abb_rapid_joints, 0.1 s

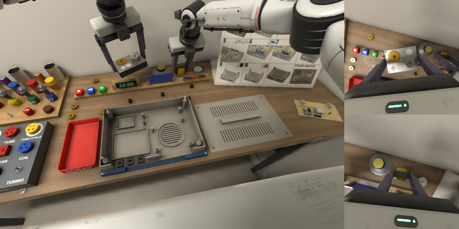R joints 97 13 -122 51 -74 54 -152, 697 -148 30, 34 5 -94, 14 -99 0, 54. L joints 108 1 -124 47 -60 72 -117, 643 65 123, 18 1 -98, 40 -92 7, 109. Torso joints 325. Base. Head -10 55. Camera 141 -12 463, 56 -10 -82, -17 -99 0
T_ROB_R: MoveAbsJ [97.4,13.4,-121.9,51.1,-74.0,53.8,-152.2], vmax, fine, tool0;
T_ROB_R: g_MoveTo 53.5;
T_ROB_L: MoveAbsJ [108.4,1.0,-124.1,47.1,-60.2,72.0,-117.5], vmax, fine, tool0;
T_ROB_L: g_MoveTo 109.5;
Set_torso [324.9];
Set_base [0.0,0.0,0.0];
Set_head [-9.9,55.1];

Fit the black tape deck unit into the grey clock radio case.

T_ROB_R: MoveAbsJ [97.4,13.4,-122.0,51.2,-74.0,53.7,-152.2], vmax, fine, tool0;
T_ROB_R: g_MoveTo 43.6;
T_ROB_L: MoveAbsJ [110.3,2.8,-124.5,52.0,-59.0,72.0,-106.5], vmax, fine, tool0;
T_ROB_L: g_MoveTo 99.5;
